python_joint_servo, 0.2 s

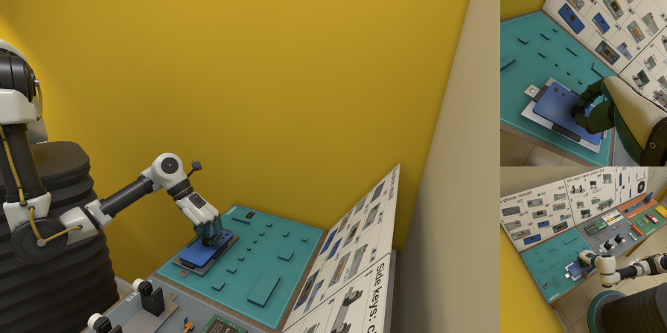R joints -7 14 115 -21 -93 67, 347 -379 47, 2 0 -100, 39 -92 1, 15, tips 15 32 123, 23 61 124, 6 64 125, -10 43 56, -22 42 51. Torso joints 428. Base. Camera 23 -946 521, 60 71 -37, 77 -64 1
arm.servo_j([-0.130, 0.248, 2.011, -0.358, -1.617, 1.177])
arm.gripper.move(0.015)
arm.move_thumb(0.015, 0.032, 0.123)
arm.move_index(0.023, 0.061, 0.124)
arm.move_middle(0.006, 0.064, 0.125)
arm.move_ring(-0.010, 0.043, 0.056)
arm.move_little(-0.022, 0.042, 0.051)
torso.move(0.428)
base.move(0.000, 0.000, 0.000)

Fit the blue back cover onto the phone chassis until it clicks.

arm.servo_j([-0.134, 0.243, 1.984, -0.356, -1.599, 1.181])
arm.gripper.move(0.000)
arm.move_thumb(0.016, 0.043, 0.121)
arm.move_index(0.023, 0.057, 0.123)
arm.move_middle(0.006, 0.058, 0.123)
arm.move_ring(-0.011, 0.042, 0.056)
arm.move_little(-0.021, 0.042, 0.051)
